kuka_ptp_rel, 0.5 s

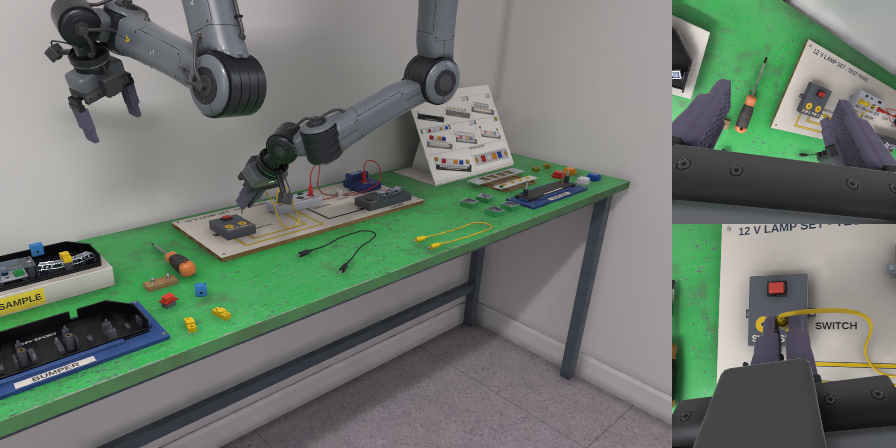R joints 5 10 -94 83 48 -44 29, 232 103 894, 57 30 -76, 41 -91 -5, 10. L joints -26 -9 27 139 74 -115 113, 216 367 1098, 36 -19 -91, 45 -82 35, 94. Torso joints 674. Base. Camera -950 412 1320, 84 -39 -37, -41 -91 2

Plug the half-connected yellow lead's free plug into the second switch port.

R: PTP_REL {A1 -0.12, A2 -1.84, A3 0.06, A4 -4.60, A5 -0.37, A6 1.24, A7 -0.09}
R: GRIP(0.5)
